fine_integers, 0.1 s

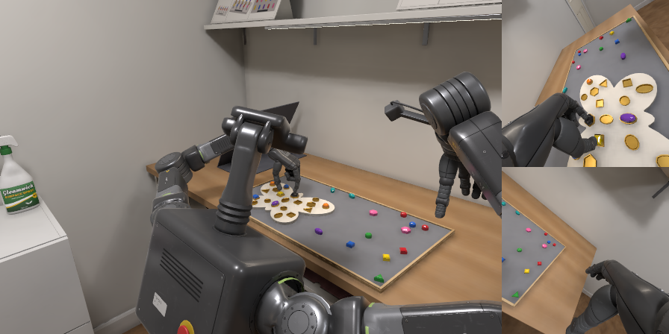R 436 -275 244, 0 0 -100, 100 0 0, 96, tips 15 -12 123, 21 106 124, 4 106 125, -13 107 122, -28 104 102. L 565 292 50, 0 0 -100, -48 88 0, 22, tips 15 -21 125, 15 -73 126, 6 -43 74, -10 -40 66, -21 -39 60. Base. Camera -215 -515 561, 58 73 -36, 77 -63 -6
43637,-27496,24419,-22202,-22205,64,9600,1496,-1204,12306,2111,10565,12424,395,10633,12532,-1254,10668,12163,-2815,10435,10223,56534,29212,4962,7760,-30400,-51,2214,1538,-2090,12491,1524,-7291,12586,608,-4316,7399,-957,-4011,6588,-2120,-3884,5979,0,0,0

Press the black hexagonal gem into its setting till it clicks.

43593,-27479,24482,-22201,-22207,36,9600,1492,-1200,12307,2112,10562,12425,393,10631,12533,-1256,10666,12164,-2816,10434,10224,57254,27695,6926,7768,-30423,-31,2276,1538,-2090,12391,1512,-7322,12592,600,-4327,7422,-963,-4007,6606,-2096,-3878,5979,0,3,0
